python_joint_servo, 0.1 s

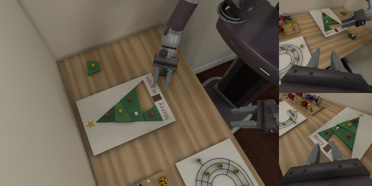R joints 15 -3 84 81 112 42 19, 459 -154 92, 61 48 -63, 64 -77 3, 37. L joints 19 7 33 135 107 47 6, 364 128 171, 48 -58 -66, -76 -64 0, 37. Torso joints 707. Camera 771 122 892, -25 -34 -91, -80 60 0
right.servo_j([0.268, -0.050, 1.459, 1.417, 1.948, 0.737, 0.339])
right.gripper.move(0.037)
left.servo_j([0.335, 0.126, 0.582, 2.351, 1.864, 0.825, 0.108])
left.gripper.move(0.037)
torso.move(0.707)

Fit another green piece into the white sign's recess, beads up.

right.servo_j([0.466, -0.095, 1.424, 1.551, 1.698, 0.793, 0.320])
left.servo_j([0.334, 0.125, 0.581, 2.352, 1.866, 0.824, 0.108])
